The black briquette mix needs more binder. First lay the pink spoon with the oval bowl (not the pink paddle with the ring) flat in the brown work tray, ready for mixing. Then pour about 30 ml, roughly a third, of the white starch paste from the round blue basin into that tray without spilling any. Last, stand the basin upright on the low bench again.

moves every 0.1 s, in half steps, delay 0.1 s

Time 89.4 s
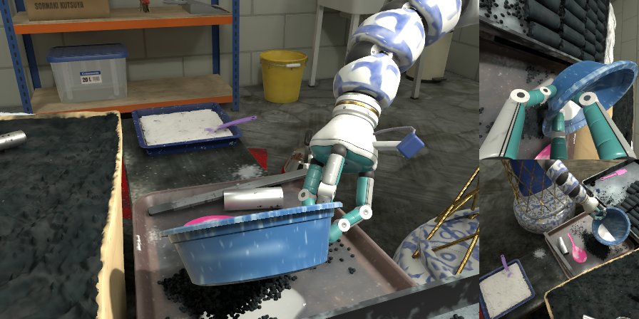C527 R525580361466569436408460505000t500487645i505501646m496500646e608512430

R492504524534500510500
R484504552541500512500
R478502575544502515500
R475502589546502514500
R475504596549502515500
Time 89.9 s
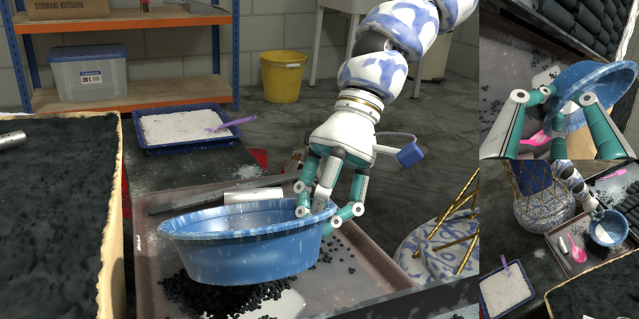C527 R523581367462579453411454496000t500487645i505501646m496500646e610509425

R473506601548500513500
R470506609546500514500
R466506621541500512500
R463506631532502509500e493516542
R462506638522502506500e489520558
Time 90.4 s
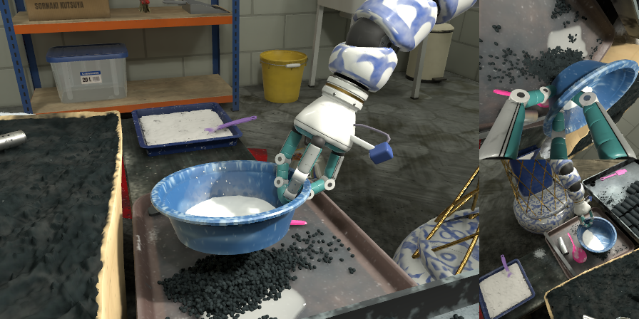C527 R517582388454586478415450481000t500487645i505501646m496500646e610509427

R462506639e484524573
R463506641e481528587
R462506639e476528591
R460504638e473524595
R461504640e472522597
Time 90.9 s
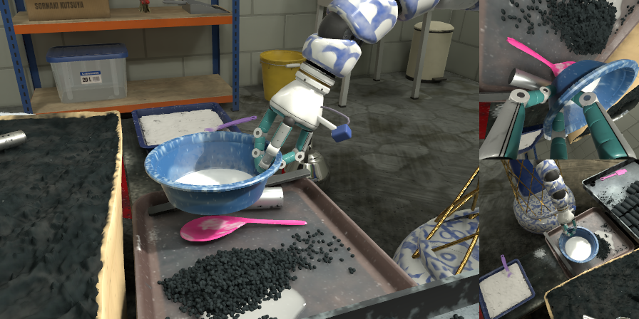C527 R509584415452587486416450477000t500487645i505501646m496500646e607513441

R462506639e468520599
R462506639e469516600
R462506639t499522487i465482466m537486464e467514601
R462506638i464481463m537487465e467510601
R465510634e465508597
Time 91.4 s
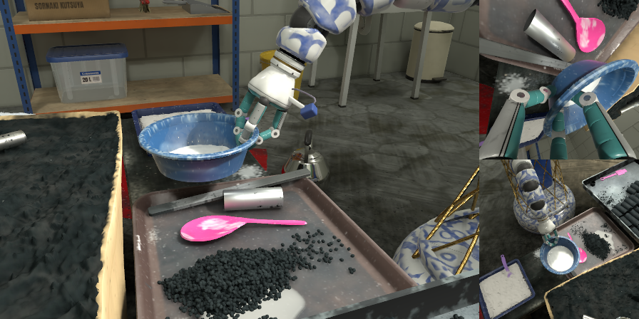C527 R501585442452587486417450477000t500487645i505501646m496500646e601517461

R469522618
R474538598
R480558570
R488572546
R493572526
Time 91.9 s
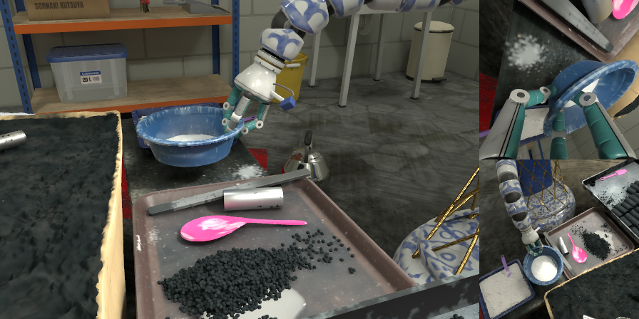C527 R495591464452587486417450477000t500487645i505501646m496500646e594519477

R497562514
R503552507i465480463
R501536504
R504524500
hold
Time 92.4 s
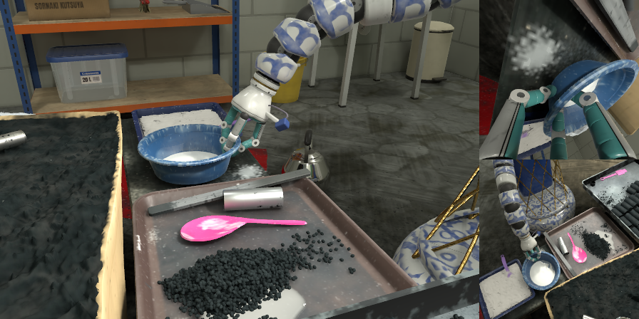C527 R494604468452587486417450477000t500487645i505501646m496500646e591522480

Ri465482466m537486464
hold
hold
hold
hold
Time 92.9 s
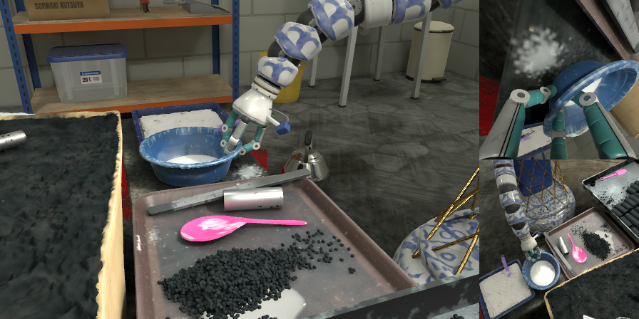C527 R494605468452587487417450477000t500487645i505502646m496500646e591522480

hold
hold
hold
hold
hold
